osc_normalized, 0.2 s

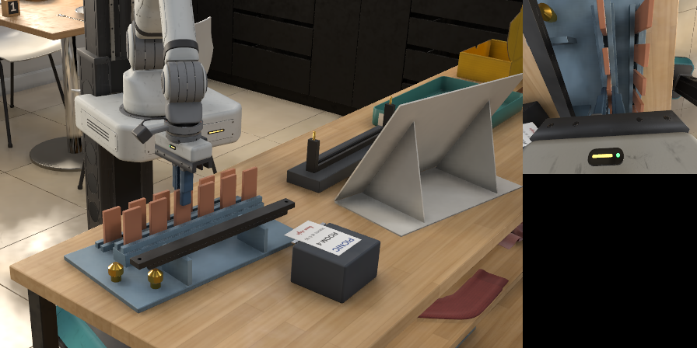R 553 -201 100, -1 -1 -100, -99 -15 1, 6. Base. Camera 1706 -864 732, -74 54 -40, 58 82 4

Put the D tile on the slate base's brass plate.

[0.001, 0.004, 0.157, 0.000, 0.000, 0.000, 1.00, 0.000, 0.000, 0.000]
